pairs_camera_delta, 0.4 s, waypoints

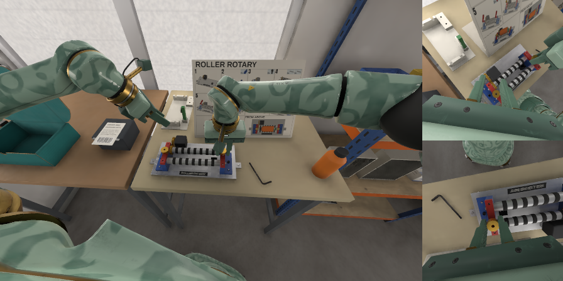R 39 36 498, 1 64 77, -100 1 0, 24. L -151 -67 465, 41 35 84, 58 61 -54, 32. Base. Head 20 49. Camera 488, 0 -65 -76

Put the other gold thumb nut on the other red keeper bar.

R: position x=+2 y=+3 z=+1 rotation rx=+0.1 ry=+0.0 rz=+0.1 grip=-24 | L: position x=+0 y=+0 z=+0 rotation rx=+0.0 ry=-0.1 rz=-0.1 | base forward=+0 left=+0 turn_left=+0.0 | head pan=-0.1 tilt=+0.0
